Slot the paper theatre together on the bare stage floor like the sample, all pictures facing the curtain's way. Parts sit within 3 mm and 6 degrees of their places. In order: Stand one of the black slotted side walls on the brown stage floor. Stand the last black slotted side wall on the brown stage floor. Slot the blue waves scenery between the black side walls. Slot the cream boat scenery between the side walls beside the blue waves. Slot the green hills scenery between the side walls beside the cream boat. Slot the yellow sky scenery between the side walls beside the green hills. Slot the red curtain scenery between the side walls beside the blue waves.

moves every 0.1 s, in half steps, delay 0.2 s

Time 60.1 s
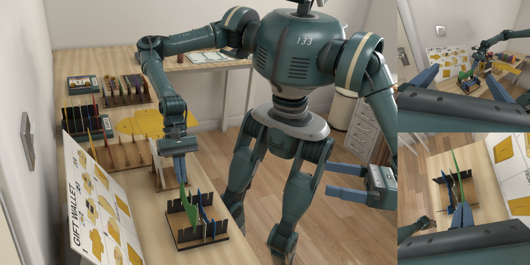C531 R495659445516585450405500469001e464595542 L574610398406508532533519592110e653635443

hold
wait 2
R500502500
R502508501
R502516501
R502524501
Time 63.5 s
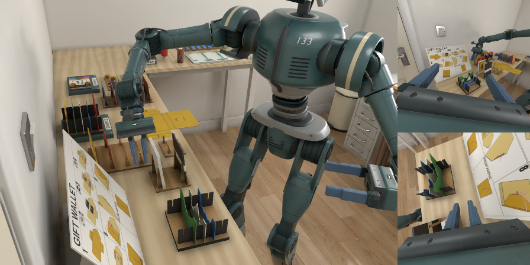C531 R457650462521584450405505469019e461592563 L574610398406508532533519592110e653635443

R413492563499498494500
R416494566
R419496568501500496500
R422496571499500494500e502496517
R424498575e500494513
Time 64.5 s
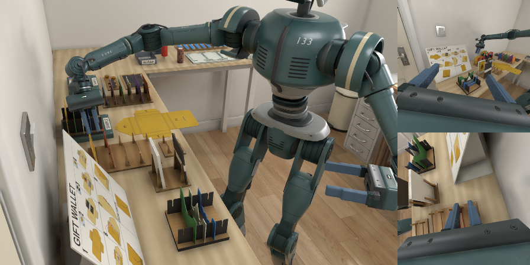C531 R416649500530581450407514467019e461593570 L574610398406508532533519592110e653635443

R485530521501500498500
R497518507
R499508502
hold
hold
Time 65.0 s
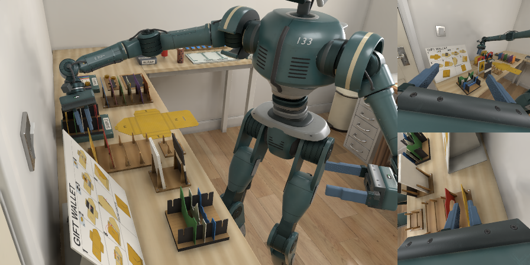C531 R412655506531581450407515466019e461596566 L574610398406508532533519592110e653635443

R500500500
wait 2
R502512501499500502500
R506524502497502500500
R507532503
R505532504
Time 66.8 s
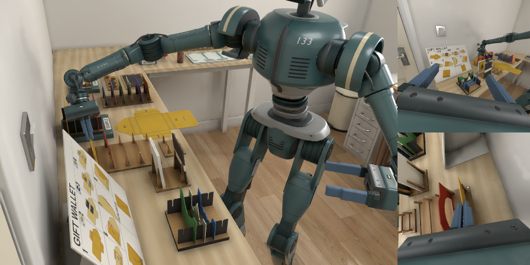C531 R414664506530581449407514467001e462600567 L574610398406508532533519592110e653635443

R498482499
R494462498
R490436497
R492418494
R502412478500500503500
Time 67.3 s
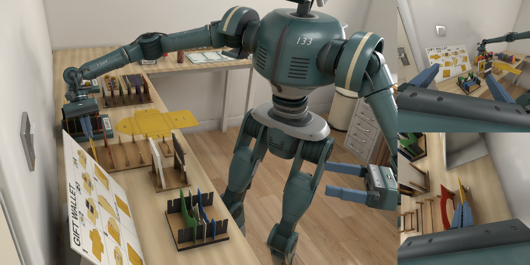C531 R413657506530580449407514467001e461597568 L574610398406508532533519592110e653635443

R518416458
R536432436499500502500
R549446424499502502500
R555458419497502503500e497478497
R558462419499500504500
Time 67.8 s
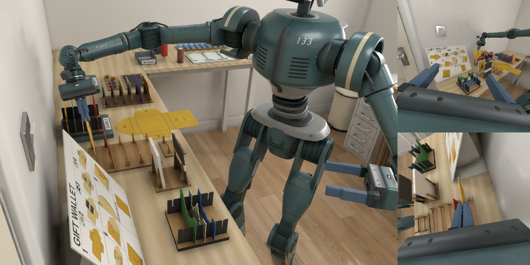C531 R417639496529581449406513467001e460589571 L574610398406508532533519592110e653635443

R563466419
R565470419497500503500
R569474422497502503500
R571478421497502503500
R574482421499500504500
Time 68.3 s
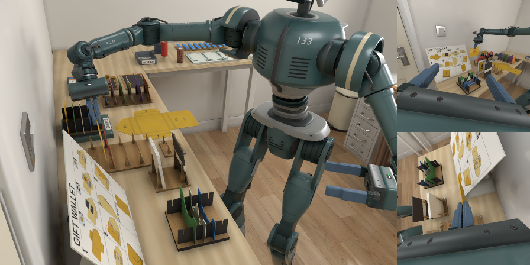C531 R435629472525581448406509468001e460585566 L574610398406508532533519592110e653635443

R576488425
R579490428499500504500
R582494430
R584500431497502503500
R584506437497502503500e507490454
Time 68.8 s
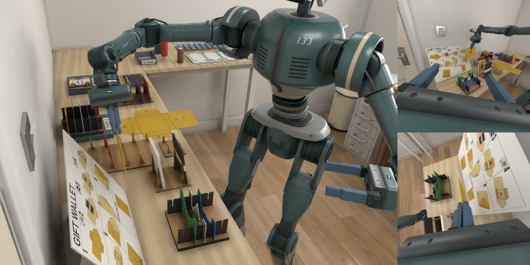C531 R453626454522582447405505469001e460584555 L574610398406508532533519592110e653635443

R588510440
R586512441499500504500
R588520442499500504500
R587524447
R579532456499500502500
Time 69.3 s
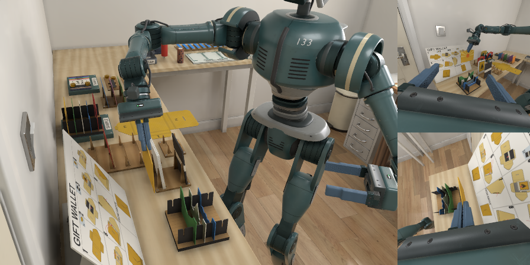C531 R478629436519582446405502469001e463583541 L574610398406508532533519592110e653636443

R566536463497500503500
R541538474
R521532486
R505518497
R503506500
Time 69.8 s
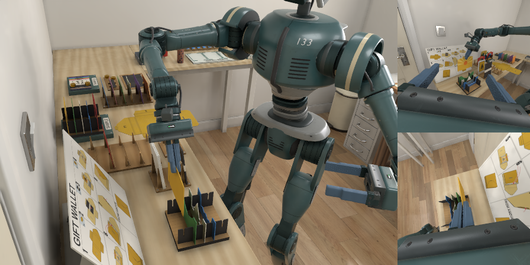C531 R493637428518582445405500469001e467586531 L574610398406508532533519592110e653636443

hold
hold
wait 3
R500516500
R500534500
R502550501499502502500
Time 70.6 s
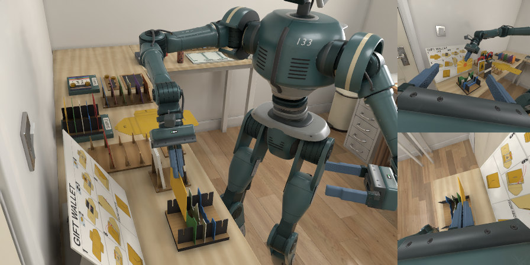C531 R493638427518582445405500469001e468586531 L574610398406508532533519592110e653636443

R502552501497502500500
R502546501
R499536502
R500530500
R500526500
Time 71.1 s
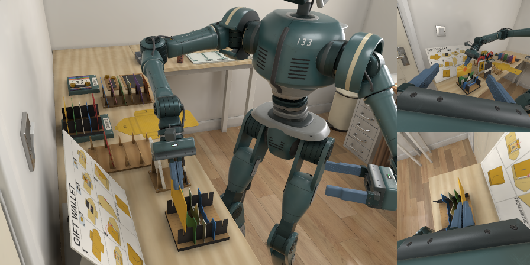C531 R493650428517581444405500470001e468593531 L574610398406508532533519592110e653636443

hold
R500504500
hold
hold
R500504500
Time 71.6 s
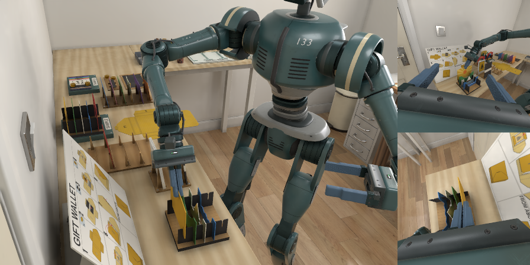C531 R493655428517581444405500470001e469594530 L574610398406508532533519592110e653636443

R500508500
R500516500e503498497
R501524498e505504494
R502528501
R502528501
R500520500
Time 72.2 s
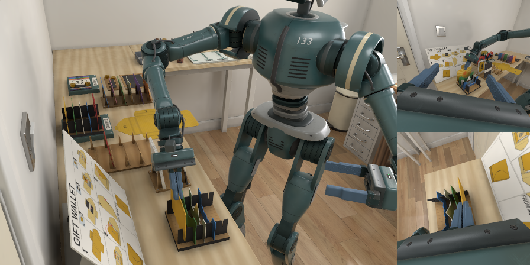C531 R494660428517581444405500470001e470596530 L574610398406508532533519592110e653635443

R500516500
hold
hold
hold
R500500500500500500512
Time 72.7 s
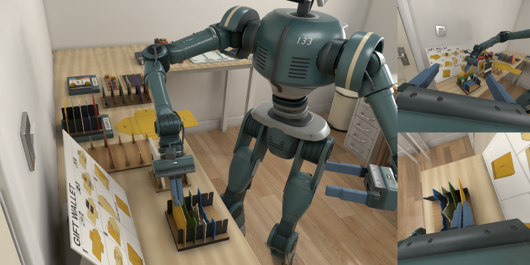C531 R494663428517581444405500470001e470598529 L574610398406508532533519592110e653635443

hold
hold
hold
hold
hold
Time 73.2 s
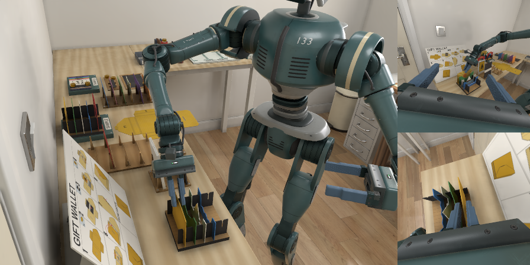C531 R494663428517581444405499470013e470598529 L574610398406508532533519592110e653635443

R498482499
R496462502
R485446516
R471442536501500498500
R451454558503498497500
R438468573501498496506
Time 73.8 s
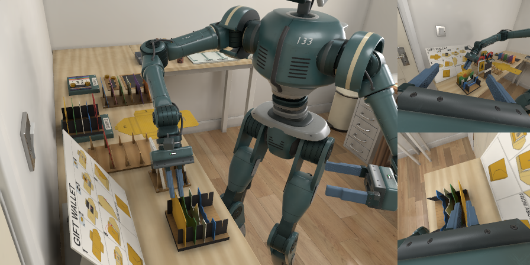C531 R490653431517581444404500470013e467593534 L574610398406508532533519592110e653635443

R432480581501498496500
R430486583501498496500
R430488583504498495500
R430490583
R430490580503500497500
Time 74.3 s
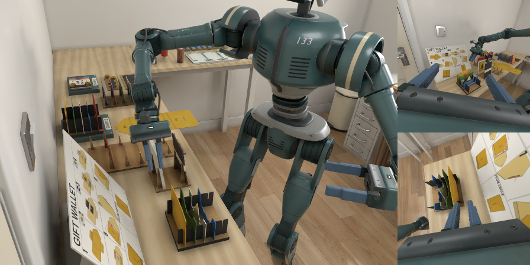C531 R473647452521581446405504469019e461591556 L574610398406508532533519592110e653635443

R429494581501498496500
R428494583502498494500e503492567
R429496581e505490561
R429496581503500497500e506490553
R430500583503498497500
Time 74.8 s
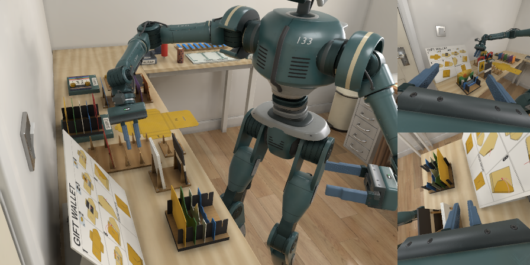C531 R454645474524581447406507468019e461589575 L574610398406508532533519592110e653635444

R428500583503498497500
R428502583503498497500
R429504581502498494500
R432508581
R438516573503500497500
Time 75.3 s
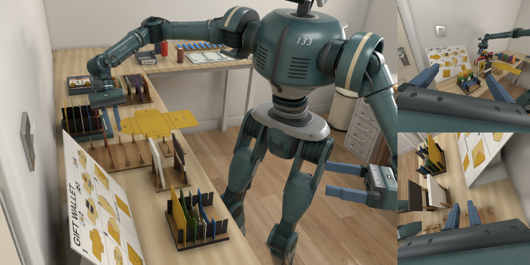C531 R436645496528581449406511467019e463589585 L574610398406508532533519592110e653635443

R448524564
R468530543501500498500
R485530524
R497520507
hold
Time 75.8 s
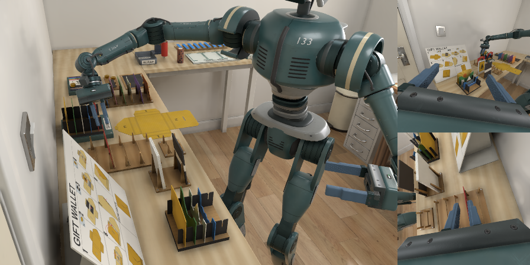C531 R425652510530581449407514467019e463591586 L574610398406508532533519592110e653635443

hold
hold
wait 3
R500512500
R501526498
R503534500
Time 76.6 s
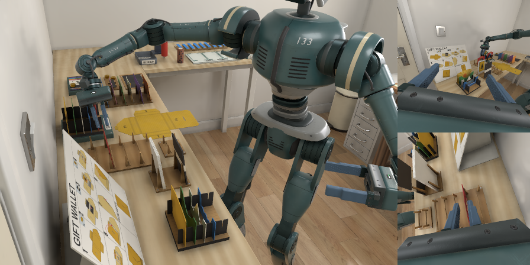C531 R425654510530581450407514467019e463591586 L574610398406508532533519592110e653635443

R504532501500502500500
R504530501
R504526501
R503516500
hold
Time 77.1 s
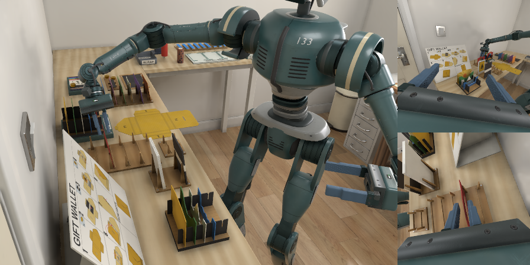C531 R425661510529581449406514468019e464594585 L574610398406508532533519592110e653635443

hold
R500500500502500501481
hold
hold
hold
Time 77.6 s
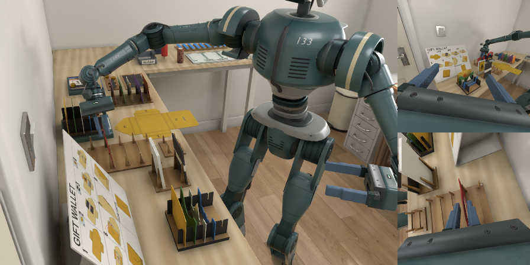C531 R426662510529581450406513468007e464594585 L574610398406508532533519592110e653635443

hold
hold
R497480500
R494458498
R490430497500500500500
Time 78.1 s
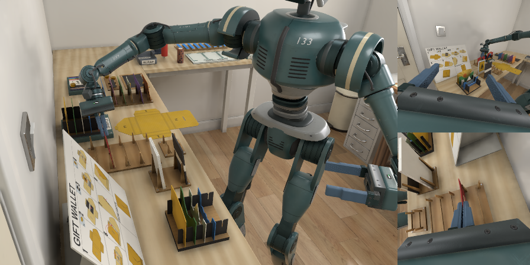C531 R425661510529581450406513468001e464594585 L574610398406508532533519592110e653635443

R491412492e496470502
R508404481e500462510
R532410467e500470510
R556428453499500502500e505480517
R572444443
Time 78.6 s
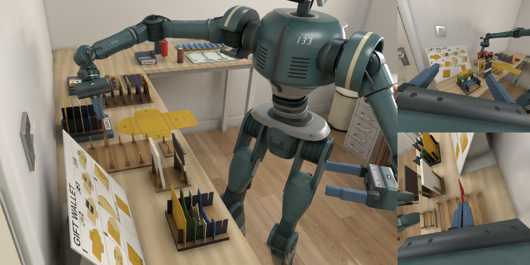C531 R428637505529582450406513468001e463586587 L574610398406508532533519592110e653636443

R583454439497500503500
R586460436
R587464434497502503500
R590468434
R588472435499500504500
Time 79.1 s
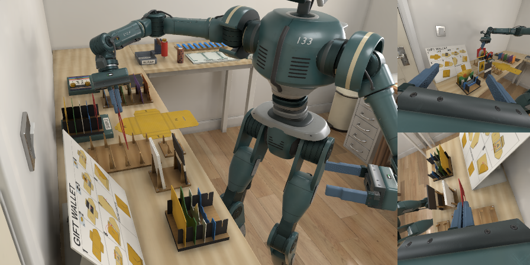C531 R448627490526582448406510468001e463583587 L574610398406508532533519592110e653635443

R588476435
R590480434497500503500e488488452
R590482434497502503500e490484446
R591488432
R591492432499502502500
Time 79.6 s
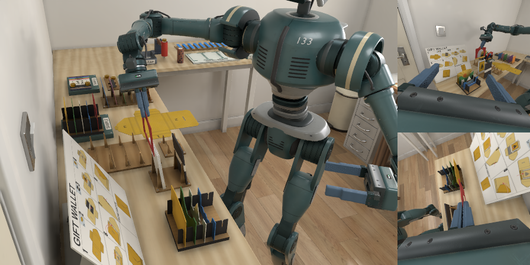C531 R471621473523582447405506469001e461581576 L574610398406508532533519592110e653635443

R591498432497500503500
R591502432499500504500
R590506434499500504500e506486413
R590510434497502503500
R590514434
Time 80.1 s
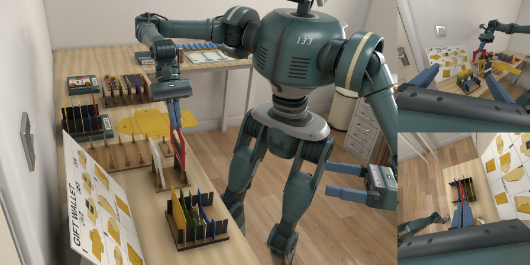C531 R498621453520582446405503469001e460579555 L574610398406508532533519592110e653635443

R587520434499502502500
R579528441499500504500
R569534450
R546536468499500502500
R524534483
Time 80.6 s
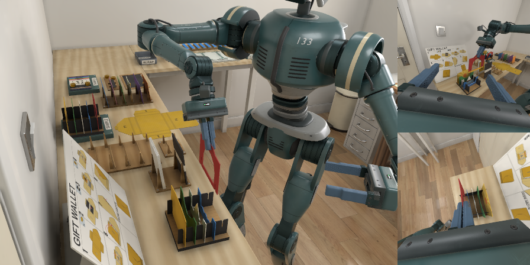C531 R518627437517582446405500470001e467580531 L574610398406508532533519592110e653635443

R508520493
R501508498
hold
hold
hold
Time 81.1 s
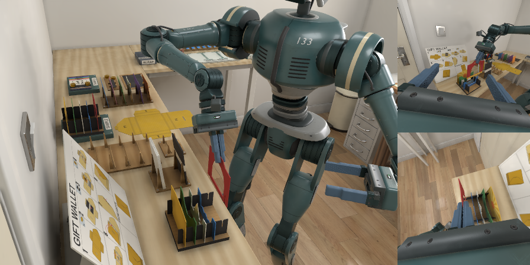C531 R520631436517582445405500470001e469582528 L574610398406508532533519592110e653635443

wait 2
R500520500
R500544500
R503564500
R503568500e505526494
R503560500e504526498
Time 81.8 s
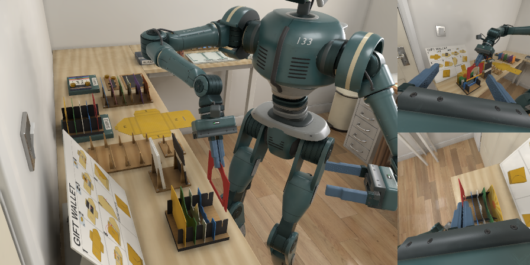C531 R520639436517582445405500470001e469587528 L574610398406508532533519592110e653635443

R500548500e504524498
R500538500
R500532500
R500518500
hold
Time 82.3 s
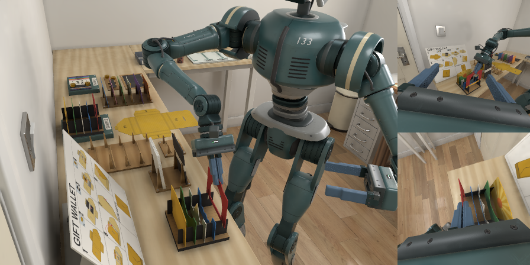C531 R520652436517582445405500470001e470592527 L574610398406508532533519592110e653635443

hold
hold
R500502500
R500508500
R499518502
R499524502
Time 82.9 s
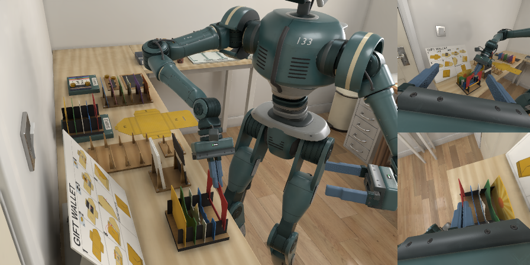C531 R520653436517582445405500470001e470593527 L574610398406508532533519592110e653635443

R500528500
R503526500
R502522501
R500514500
R498508499
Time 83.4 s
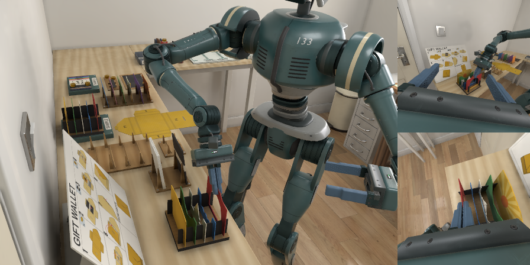C531 R520660436517582445405500470001e471597527 L574610398406508532533519592110e653635443

hold
hold
R500500500500500500512
hold
hold
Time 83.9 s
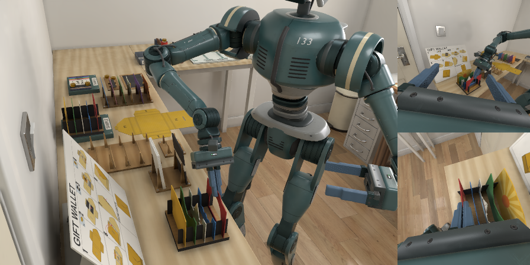C531 R520661436517582445405500470005e471598527 L574610398406508532533519592110e653635443

hold
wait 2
R500484500
R500466503
R501450508
R502446517e487466513
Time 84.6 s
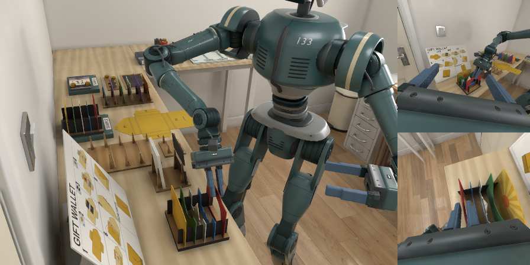C531 R520658436517582445405500470013e471596527 L574610398406508532533519592110e653635443

R505446532e484464520
R506450546500500500514
R507454558
R508454563500500500525
R510458567
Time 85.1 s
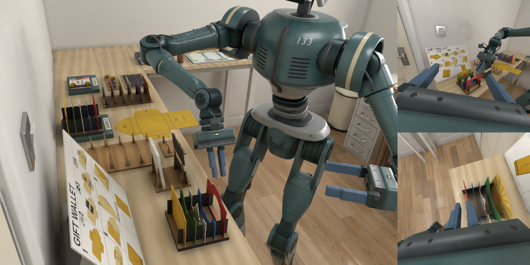C531 R521645444517582445405500470021e466588534 L574610398406508532533519592110e653635443

R511460568502500501521
R511462568
R510466564500500500520e486474543
R507472552e489476535
R505482535e494488523
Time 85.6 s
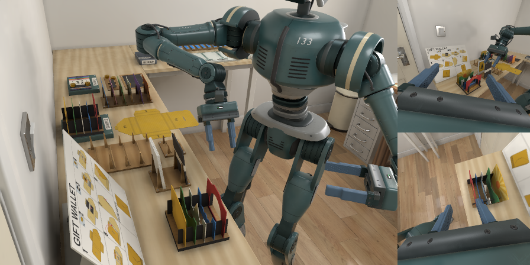C531 R524633463516582445405499470064e462583546 L574610398406508532533519592110e653636443

R503492518
hold
hold
hold
hold
